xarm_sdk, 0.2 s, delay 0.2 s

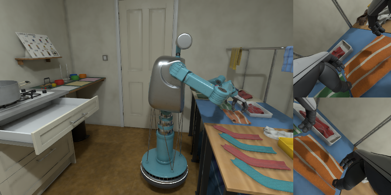R 554 -121 868, 0 0 -100, 100 -4 0, 45, tips 15 16 124, 21 77 125, 4 77 125. L 559 65 871, 0 1 -100, -100 4 0, 45, tips 15 -17 124, 21 -77 125, 4 -77 125. Base. Camera 0 -1358 1322, -12 95 -29, 99 13 0
right.set_servo_cartesian([553.9, -120.9, 867.8, -179.8, 0.2, 87.6])
right.set_gripper_position(402)
right.move_thumb(14.9, 16.4, 124.3)
right.move_index(21.1, 77.1, 125.2)
right.move_middle(3.8, 76.6, 125.2)
left.set_servo_cartesian([559.4, 64.8, 870.9, 179.8, 0.3, -92.2])
left.set_gripper_position(395)
left.move_thumb(14.9, -17.0, 124.2)
left.move_index(21.1, -76.6, 125.2)
left.move_middle(3.7, -76.6, 125.0)
base.move(0.0, 0.0, 0.0)

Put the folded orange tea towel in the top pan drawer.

right.set_servo_cartesian([559.1, -124.6, 826.2, -179.1, 0.1, 87.2])
right.set_gripper_position(406)
right.move_thumb(15.0, 16.3, 124.3)
right.move_index(21.0, 77.2, 125.1)
right.move_middle(3.8, 76.4, 125.3)
left.set_servo_cartesian([565.9, 55.6, 825.9, 178.9, 0.2, -92.9])
left.set_gripper_position(392)
left.move_thumb(14.8, -17.3, 124.2)
left.move_index(21.2, -76.4, 125.2)
left.move_middle(3.7, -76.5, 125.0)
base.move(0.0, -0.1, 0.0)
